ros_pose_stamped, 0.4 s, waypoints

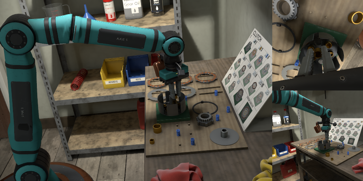R 711 -35 122, 0 0 -100, -96 -28 0, 18. Camera 401 -1146 793, 12 87 -48, 97 -20 -13
pose: {position: {x: 0.7115, y: -0.0346, z: 0.1224}, orientation: {x: 0.800, y: -0.600, z: -0.001, w: 0.001}}
gripper: {position: 0.0180}

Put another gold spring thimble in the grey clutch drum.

pose: {position: {x: 0.7099, y: -0.0361, z: 0.1066}, orientation: {x: 0.800, y: -0.600, z: -0.002, w: 0.002}}
gripper: {position: 0.0149}
